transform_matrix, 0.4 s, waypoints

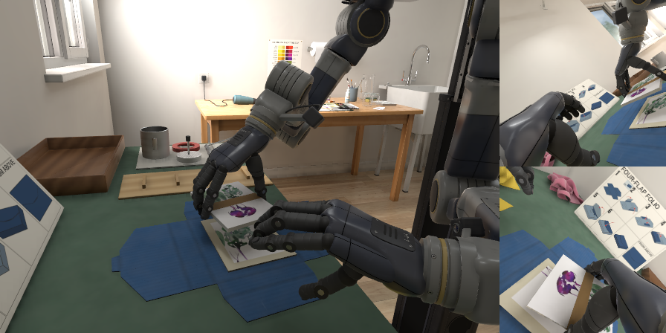R 422 75 61, 3 -1 -100, 91 41 2, 96, tips 15 -14 122, 21 106 124, 4 103 125, -13 104 121, -28 100 105. L 381 289 93, 66 -39 -64, -55 34 -77, 70, tips 15 -4 124, 21 -89 125, 4 -89 125, -13 -90 122, -28 -92 108. Base. Camera 476 591 317, -15 -93 -33, -99 15 2
right matrix: -0.407 0.913 0.032 0.422 0.913 0.407 -0.013 0.075 -0.025 0.023 -0.999 0.061; gripper: 0.096; thumb: 0.015 -0.014 0.122; index: 0.021 0.106 0.124; middle: 0.004 0.103 0.125; ring: -0.013 0.104 0.121; little: -0.028 0.100 0.105
left matrix: -0.518 -0.547 0.658 0.381 -0.855 0.336 -0.395 0.289 -0.005 -0.767 -0.641 0.093; gripper: 0.070; thumb: 0.015 -0.004 0.124; index: 0.021 -0.089 0.125; middle: 0.004 -0.089 0.125; ring: -0.013 -0.090 0.122; little: -0.028 -0.092 0.108
base: 0.000 0.000 0.000

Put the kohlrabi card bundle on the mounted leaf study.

right matrix: -0.245 0.969 0.028 0.410 0.969 0.246 -0.022 0.094 -0.029 0.021 -0.999 0.036; gripper: 0.088; thumb: 0.013 0.000 0.125; index: 0.020 0.100 0.126; middle: 0.004 0.097 0.126; ring: -0.013 0.100 0.122
left matrix: -0.518 -0.546 0.658 0.381 -0.855 0.336 -0.395 0.289 -0.005 -0.768 -0.641 0.093; gripper: 0.071; index: 0.021 -0.090 0.125; middle: 0.004 -0.090 0.125; little: -0.028 -0.092 0.109
